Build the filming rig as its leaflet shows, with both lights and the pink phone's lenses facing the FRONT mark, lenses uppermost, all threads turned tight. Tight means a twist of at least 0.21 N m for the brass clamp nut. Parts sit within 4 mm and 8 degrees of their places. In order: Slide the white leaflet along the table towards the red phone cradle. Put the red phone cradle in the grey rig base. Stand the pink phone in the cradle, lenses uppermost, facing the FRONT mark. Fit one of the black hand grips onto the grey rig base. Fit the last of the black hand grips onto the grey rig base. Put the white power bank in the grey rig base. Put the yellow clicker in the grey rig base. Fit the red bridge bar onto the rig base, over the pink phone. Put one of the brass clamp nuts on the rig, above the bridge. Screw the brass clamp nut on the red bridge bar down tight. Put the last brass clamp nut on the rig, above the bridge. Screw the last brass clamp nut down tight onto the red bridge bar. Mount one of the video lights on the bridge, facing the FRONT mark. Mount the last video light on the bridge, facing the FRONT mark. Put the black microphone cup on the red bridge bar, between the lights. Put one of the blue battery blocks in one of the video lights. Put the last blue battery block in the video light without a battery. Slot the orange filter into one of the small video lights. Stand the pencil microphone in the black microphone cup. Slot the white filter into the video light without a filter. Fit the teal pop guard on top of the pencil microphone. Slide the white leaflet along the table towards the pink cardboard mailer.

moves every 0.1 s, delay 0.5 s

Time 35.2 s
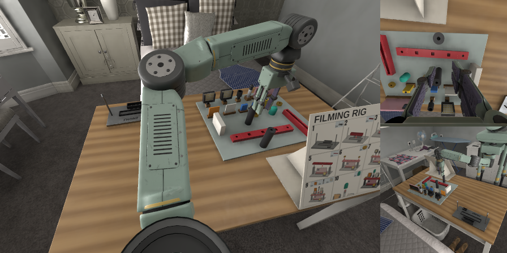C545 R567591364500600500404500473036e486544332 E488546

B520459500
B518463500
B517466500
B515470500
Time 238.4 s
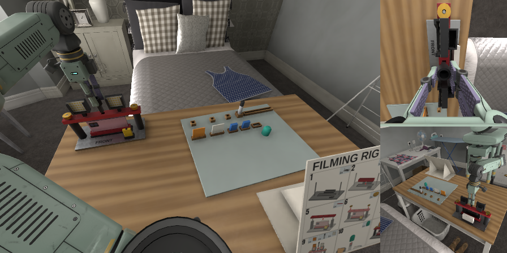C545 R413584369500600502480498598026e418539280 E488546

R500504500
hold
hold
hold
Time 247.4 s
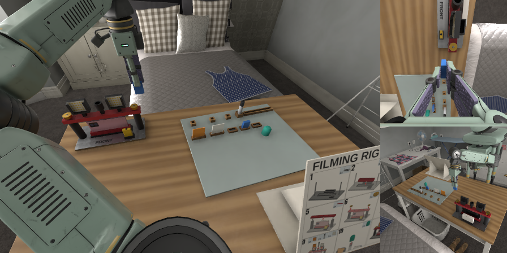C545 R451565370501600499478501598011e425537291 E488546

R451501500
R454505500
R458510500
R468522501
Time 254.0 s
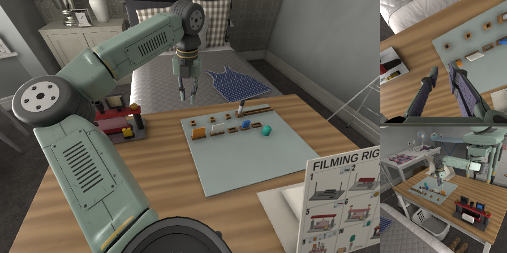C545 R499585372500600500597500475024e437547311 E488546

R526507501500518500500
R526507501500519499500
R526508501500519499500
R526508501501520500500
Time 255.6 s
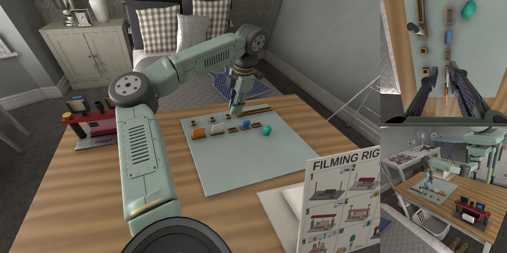C545 R545599373500600499524499403024e467556331 E488546

hold
hold
R499506500
R499513500501499499500
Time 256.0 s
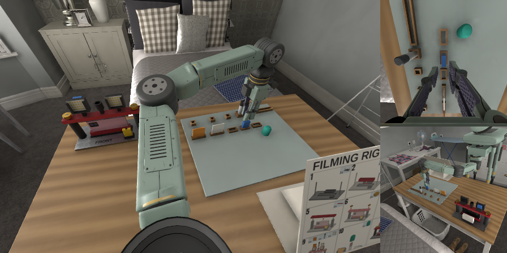C545 R560609374500600499523499403024e479561335 E488546

R499515500
R500513500
R501508500
hold
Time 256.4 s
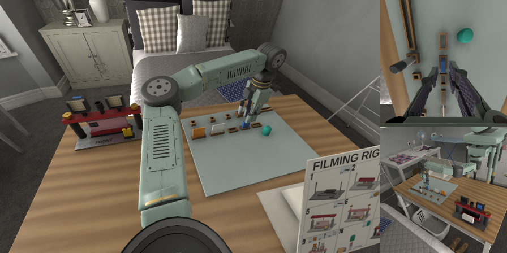C545 R561611374500600499523500403024e481561335 E488546

hold
R500499500500500500476
hold
R500500500
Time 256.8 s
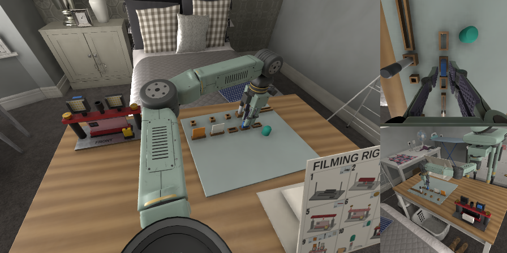C545 R561616374501600500524500403024e479564336 E488546

hold
hold
hold
hold
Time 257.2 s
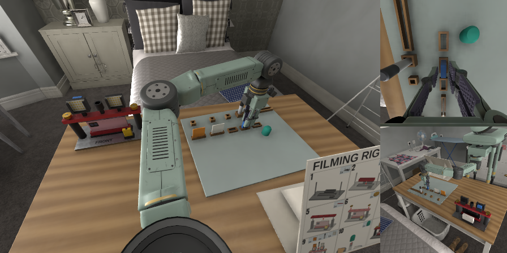C545 R561617374501600500524500403023e479564336 E488546

hold
hold
hold
R498487500
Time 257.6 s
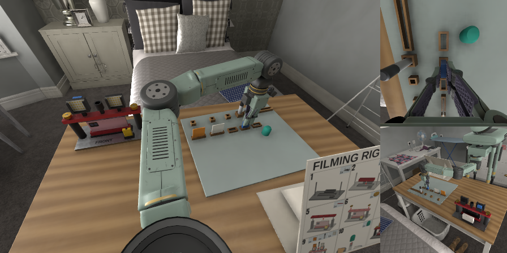C545 R561617374501600500524500403012e479564336 E488546

R494473500
R480466500
R465467500
R455469500e467490489
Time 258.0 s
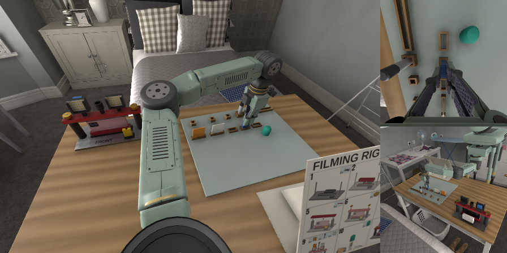C545 R561617374501600500524500403011e479564336 E488546

R451471501
R450475500
R449477500499501501500e465479479
R448478500e466477476
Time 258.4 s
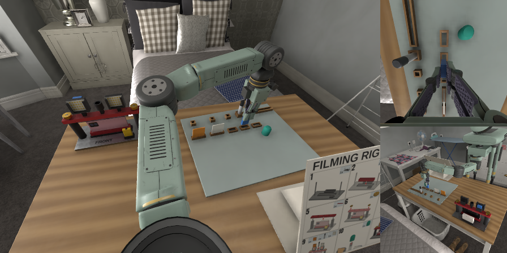C545 R557608374501600501524501403011e476560334 E488546

R448479501
R447480501
R448480501500501500500
R448480500
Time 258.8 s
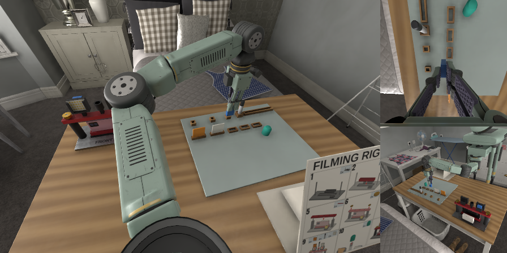C545 R538595374501600501524500403011e461555329 E488546

R447480500
R447481500
R448482500
R448483501500501501500
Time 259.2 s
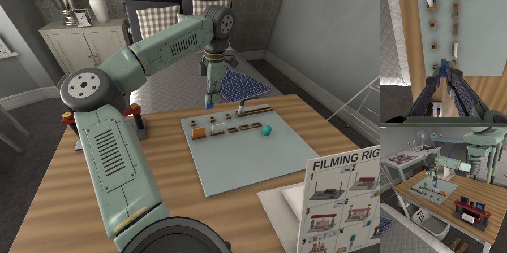C545 R516586375501600500523500403011e447549320 E488546

R447482501e486489479
R447483500e489484478
R446484500e490487480
R446485500500501500500
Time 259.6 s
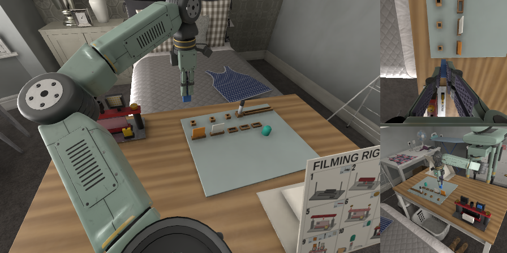C545 R493578375501600500522500403011e437547310 E488546

R448487501
R449489501
R450492500
R453497500
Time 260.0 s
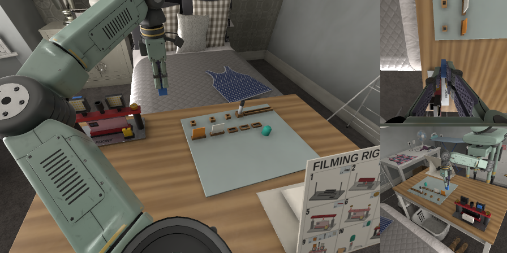C545 R471571376501600500521500402011e430543302 E488546

R457504500
R467518501
R480529501500500501500
R492523500
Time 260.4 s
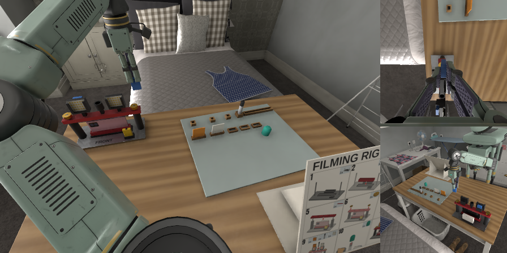C545 R448565376502600500521500402011e427541296 E488546

hold
R500500500
hold
hold
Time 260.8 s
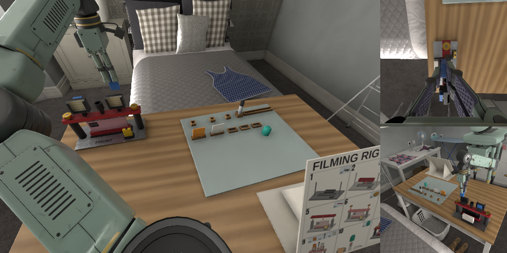C545 R430567377502600500521500402011e424543294 E488546

R500503500
R500507501
R500508501
R500506501
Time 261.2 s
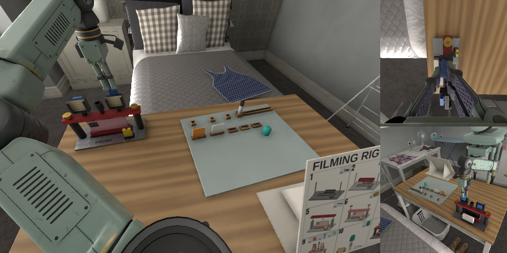C545 R428573377501600500520500402011e422546293 E488546

R500503500
hold
hold
R500500500
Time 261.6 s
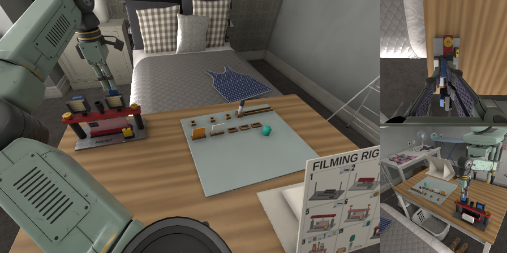C545 R428574377501600500520500402011e422547293 E488546

hold
R500502500
R500504500
R500505500
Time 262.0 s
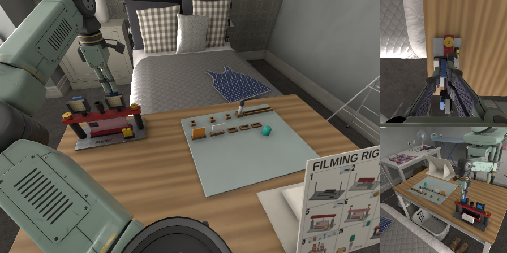C545 R428576377501600500521500402011e421547293 E488546

R500505500499500500510
R500503500499500500509
hold
hold
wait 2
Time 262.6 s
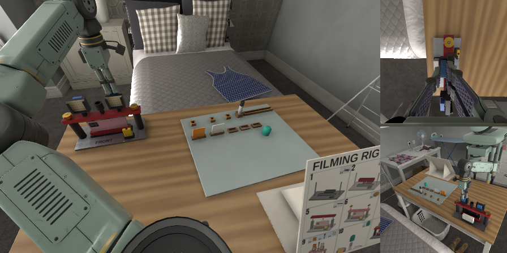C545 R428577377501600500520500402011e421548293 E488546

R504489499
R512479498500500500496
R529483495
R544495492
R550507491
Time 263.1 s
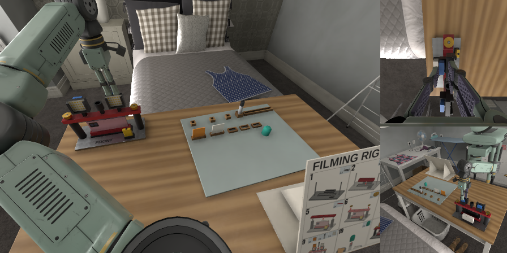C545 R428578377501600499520499402020e421548293 E488546

R551513491500499500500
R551518490
R550520490500499499500
R549522491
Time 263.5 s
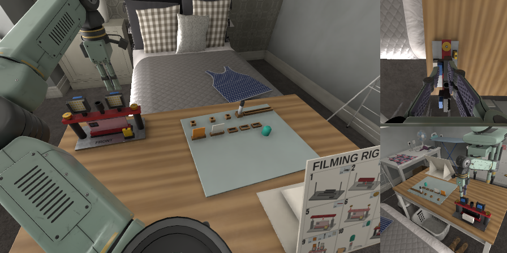C545 R434572376501600500520499402016e423545294 E488546

R549523491500499499500
R550523491
R549523491
R548524491500499500500
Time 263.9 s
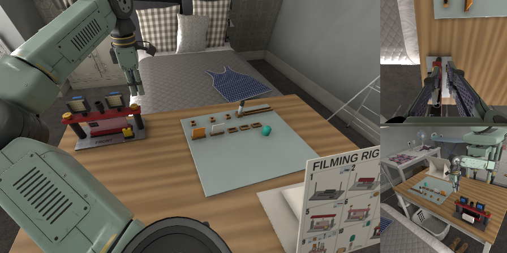C545 R455577372500600500521500402016e422546293 E488546

R546524492
R544524492
R542526492
R535527494
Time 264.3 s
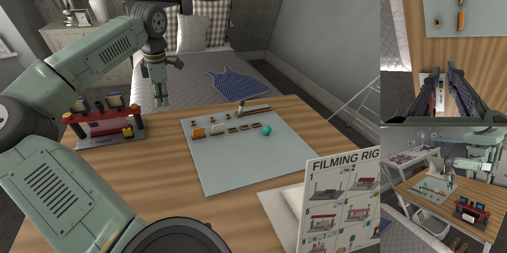C545 R476586367500600500522500403016e424548297 E488546

R529528495
R517518497
R506507498
hold
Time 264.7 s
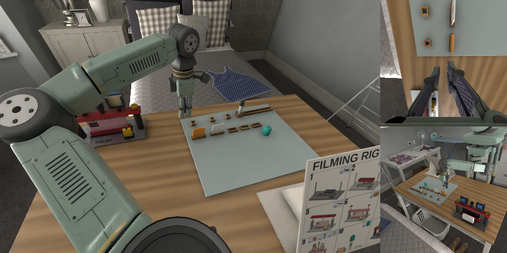C545 R496597364499600500523500403016e429550305 E488546

hold
R501507500500500499500
R501514499
R500516499
